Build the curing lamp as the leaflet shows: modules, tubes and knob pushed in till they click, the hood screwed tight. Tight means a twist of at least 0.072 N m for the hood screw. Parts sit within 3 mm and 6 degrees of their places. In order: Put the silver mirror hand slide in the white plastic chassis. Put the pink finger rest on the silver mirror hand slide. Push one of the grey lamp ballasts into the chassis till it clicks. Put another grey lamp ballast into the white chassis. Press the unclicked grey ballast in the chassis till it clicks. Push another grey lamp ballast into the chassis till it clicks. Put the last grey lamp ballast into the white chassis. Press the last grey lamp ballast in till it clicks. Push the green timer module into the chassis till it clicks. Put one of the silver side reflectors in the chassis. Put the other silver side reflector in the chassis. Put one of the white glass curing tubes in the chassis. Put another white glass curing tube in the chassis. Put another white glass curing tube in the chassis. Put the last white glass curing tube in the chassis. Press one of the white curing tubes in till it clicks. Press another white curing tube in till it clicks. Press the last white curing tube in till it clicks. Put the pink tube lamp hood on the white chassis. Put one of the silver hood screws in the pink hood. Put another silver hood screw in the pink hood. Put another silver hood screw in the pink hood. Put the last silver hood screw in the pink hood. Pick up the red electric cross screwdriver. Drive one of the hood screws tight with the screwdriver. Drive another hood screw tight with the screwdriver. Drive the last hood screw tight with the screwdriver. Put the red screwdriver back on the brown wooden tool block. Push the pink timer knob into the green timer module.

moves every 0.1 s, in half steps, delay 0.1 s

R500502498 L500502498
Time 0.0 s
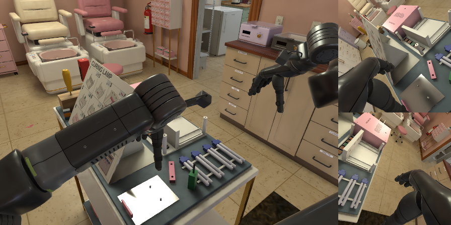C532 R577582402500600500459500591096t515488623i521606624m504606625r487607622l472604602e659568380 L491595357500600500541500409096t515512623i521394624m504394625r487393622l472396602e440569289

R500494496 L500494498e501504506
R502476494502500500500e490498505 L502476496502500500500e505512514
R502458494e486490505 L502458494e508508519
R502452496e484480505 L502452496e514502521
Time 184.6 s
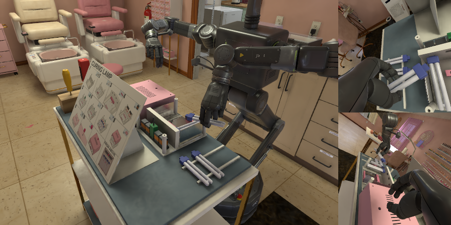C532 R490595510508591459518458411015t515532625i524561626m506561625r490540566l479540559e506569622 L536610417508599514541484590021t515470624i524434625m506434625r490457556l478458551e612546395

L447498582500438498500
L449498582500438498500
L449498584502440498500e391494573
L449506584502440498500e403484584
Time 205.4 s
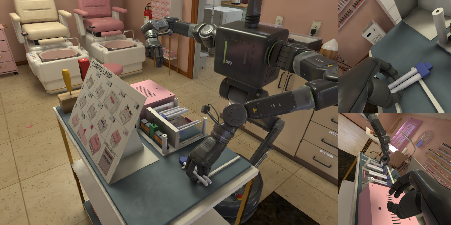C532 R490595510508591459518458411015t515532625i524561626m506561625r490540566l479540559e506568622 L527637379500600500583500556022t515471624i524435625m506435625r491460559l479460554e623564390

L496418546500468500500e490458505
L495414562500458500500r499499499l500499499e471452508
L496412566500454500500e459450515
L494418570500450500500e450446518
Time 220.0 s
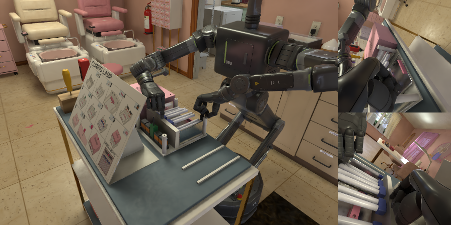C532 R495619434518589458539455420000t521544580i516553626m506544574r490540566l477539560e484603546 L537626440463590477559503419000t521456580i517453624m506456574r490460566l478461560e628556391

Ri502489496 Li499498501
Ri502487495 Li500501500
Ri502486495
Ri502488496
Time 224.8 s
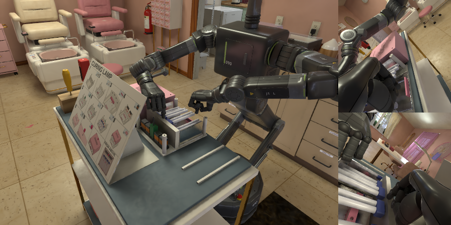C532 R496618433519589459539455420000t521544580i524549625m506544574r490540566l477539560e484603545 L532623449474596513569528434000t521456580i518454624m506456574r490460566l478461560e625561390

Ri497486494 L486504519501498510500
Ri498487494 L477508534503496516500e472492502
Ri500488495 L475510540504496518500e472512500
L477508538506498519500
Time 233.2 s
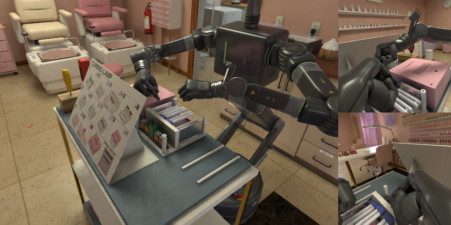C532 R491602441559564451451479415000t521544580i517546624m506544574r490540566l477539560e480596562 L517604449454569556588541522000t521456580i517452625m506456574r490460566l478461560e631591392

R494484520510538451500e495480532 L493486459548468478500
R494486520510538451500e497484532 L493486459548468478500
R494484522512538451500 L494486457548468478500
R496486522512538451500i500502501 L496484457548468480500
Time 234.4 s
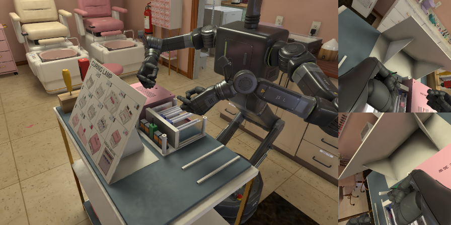C532 R487592451547521414427563475000t521544580i518548625m506544574r490540566l477539560e480591573 L513594425432527568551451570000t521456580i517452625m506456574r490460566l478461560e632591392

L496488472538476483500
L499492486521486490500
hold
hold
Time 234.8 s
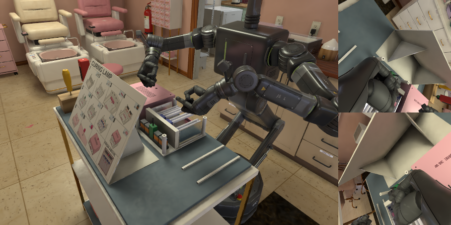C532 R487591451544519413429568479000t521544580i518548625m506544574r490540566l477539560e480591573 L512592420425520563535432564000t521456580i517452625m506456574r490460566l478461560e630590392

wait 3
L502496502
L504494504
hold
hold
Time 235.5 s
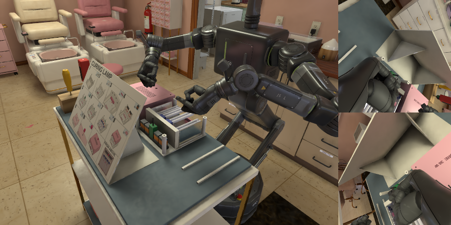C532 R487591451545519413429568479000t521544580i518548625m506544574r490540566l477539560e480591573 L512591420425520563536432564000t521456580i517452625m506456574r490460566l478461560e630590392

hold
Lt501499500i499498501
Lt509492505i498482504m499500510r500500503
Lt522476508i499448501m498483538r499498522l500501509
Lt530463505i504423484m497435549r496466551l495488534
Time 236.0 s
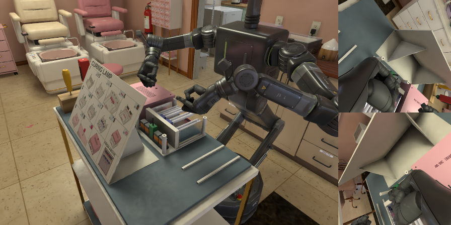C532 R487591451545519413429568479000t521544580i518548625m506544574r490540566l477539560e480591573 L512591420425520563536432564000t527451584i516440628m506457582r490460569l478461560e630590392

Lt526458494i507428470m499402521r493413539l484449542
Lt514463483i509456472m500412486r493400502l481421516
Lt504477484i507481483l485435492
Lt499489490l497467481
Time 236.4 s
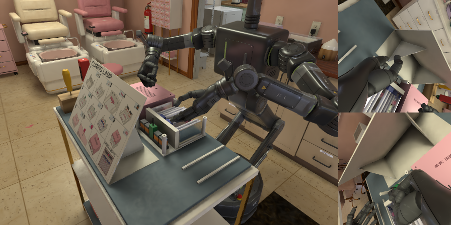C532 R487591451545519413429568479000t521544580i518548625m506544574r490540566l477539560e480591573 L512591420425520563536432564030t560407582i522363604m504362615r483380616l463412605e630590392

Lt496496498i502498497m500496496r500494495l502490491
Ri499502501 Ll502495495
Rt510509505i498522504m500500510r500499503
Rt523524508i500555500m498517538r499502523l500499509 Lt501501501r501500500
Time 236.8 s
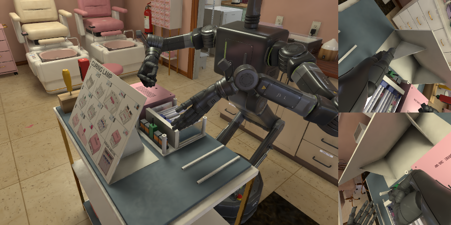C532 R487591451545519413429568479000t521544580i518548625m506544574r490540566l477539560e480591573 L512591420425520563536432564030t557396574i527357597m504347602r482354597l460378586e630590392

Rt530537504i505581482m497565549r496534551l495512534 Lt501501501
Rt526542494i507571471m499598521r493588538l485552541
Rt512537484i509540475m501588486r494595507l480578516 Lt498499500
Rt501524484l487566490 Lr499500500
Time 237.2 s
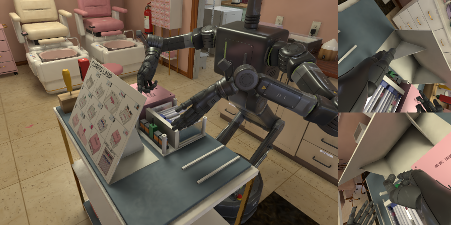C532 R487591451545519413429568479021t554581588i521627613m503607627r486578620l472554597e480591573 L512591420425520563536432564031t557397575i527356597m504347602r483355597l460377585e630590392

Rt499510491i503504496l497533482
Rt497504497i501504495m500504496r499509492l502510492
Rt498501501r499506494l501504496 B499499500
Rt498500502 Lt501501500 B496492500
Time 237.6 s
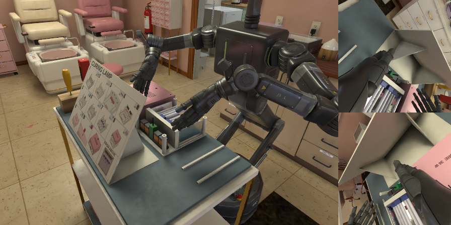C532 R487591451545519413429568479029t558604573i526642599m505653603r483641602l460621587e480591573 L512591420425520563536432564030t555396574i527356597m504347602r482355597l460377585e630590392

Rt501499501r500501498 B491480499
R499498510500500500500 Lt501500500 B486468498
Lt500499500 B482457497
Rt499501500 B478450497
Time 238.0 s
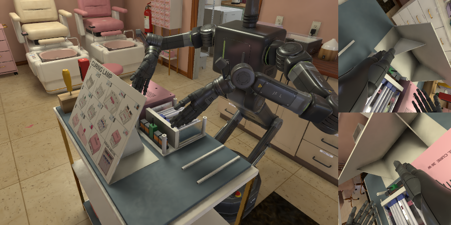C532 R486591459544520413429568480030t557603574i526644597m505653602r482644598l460623585e478591582 L510591427425519563536432563030t556397574i527356597m504347602r482355597l460377585e628590400

B476445497
R504498496t499500500 Lt501501500 B475443497
Rt496502500 Lt501500500 B476445497
R502498500t495502500 Lt499500500 B478450497
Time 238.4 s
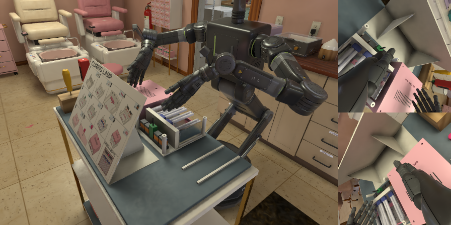C532 R477591489543520412429568480030t557603574i526644596m505653602r482645597l460623585e471591614 L502591458426520564537432563030t556396574i527356597m504347602r482355597l460377585e619590431

Rt494502500 Lt499500500 B481457497
Rt498501500 B485466498
Rt503499500 B490477499
B495489499
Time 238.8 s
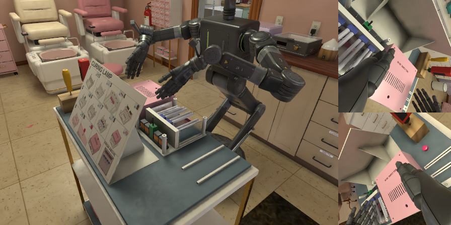C532 R472591508543519412429568481028t552605574i526644596m505653602r482645597l460623585e468591628 L496591476426520564537432563030t555396574i527356597m504347602r482355597l460377585e615590445

hold
Rt501499500
Rt501499500
Rt501500500
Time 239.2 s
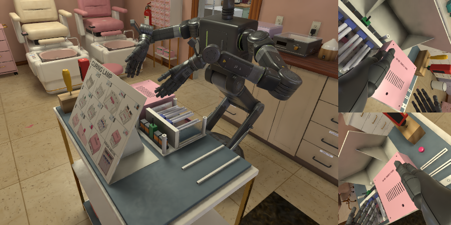C532 R472591510543520412429568481029t555604574i526644596m505653602r482645597l460623585e467591631 L496591478426520565537432563030t556396574i527356597m504347602r482355597l460377585e614590448

hold
Rt499500500
Rt499500500
hold
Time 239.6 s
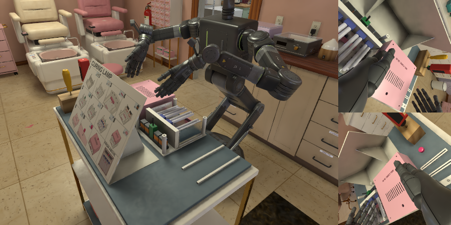C532 R472591511543520412429568481030t556604574i526644596m505653602r482645597l460623585e467591632 L496591479426520565537432563030t556396574i527356597m504347602r482355597l460377585e614590448

hold
hold
R497518508 L487528517491490493500
R493538511 L473554532483480489500
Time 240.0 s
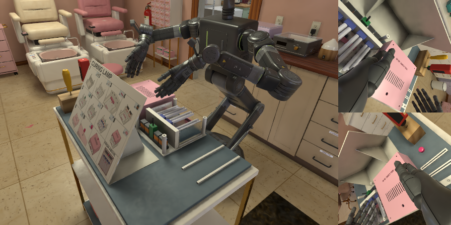C532 R472591510543520412429568481030t555604574i526644596m505653602r482645597l460623585e467591632 L496591478426520565537432563030t556396574i527356597m504347602r482355597l460377585e614590448

R491542511 L473552530485482491500
R493532509 L485534517492490495500
R499524506 L495520508
R504522502 L499514506
